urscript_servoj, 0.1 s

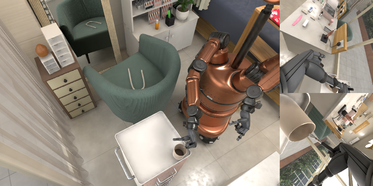R joints -18 94 60 39 47 -13 142, 682 317 944, 98 14 -14, -17 97 -18, 50, tips 14 -26 96, 19 38 45, 4 37 42, -10 36 44. L joints 23 -8 7 135 64 -27 54, 438 387 1049, 98 4 -20, 17 -71 68, 61, tips 13 11 103, 13 -89 104, 5 -36 62, -8 -34 56. Torso joints 26. Camera 1000 491 1971, -25 -49 -84, -87 49 -3
servoj([-0.3157, 1.6352, 1.0448, 0.6844, 0.8203, -0.2354, 2.4721]) # right
rq_move(96) # right
set_thumb([0.014, -0.026, 0.096]) # right
set_index([0.019, 0.038, 0.045]) # right
set_middle([0.004, 0.037, 0.042]) # right
set_ring([-0.010, 0.036, 0.044]) # right
servoj([0.4083, -0.1335, 0.1236, 2.3615, 1.1107, -0.4682, 0.9393]) # left
rq_move(62) # left
set_thumb([0.013, 0.011, 0.103]) # left
set_index([0.013, -0.089, 0.104]) # left
set_middle([0.005, -0.036, 0.062]) # left
set_ring([-0.008, -0.034, 0.056]) # left
set_torso([0.026])

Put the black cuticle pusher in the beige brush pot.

servoj([-0.2754, 1.6964, 1.1273, 0.6970, 0.6560, -0.2388, 2.5431]) # right
set_thumb([0.015, -0.025, 0.096]) # right
set_index([0.019, 0.039, 0.044]) # right
set_middle([0.004, 0.038, 0.042]) # right
set_ring([-0.010, 0.037, 0.043]) # right
servoj([0.4081, -0.1330, 0.1242, 2.3612, 1.1118, -0.4689, 0.9386]) # left
set_thumb([0.013, 0.011, 0.104]) # left
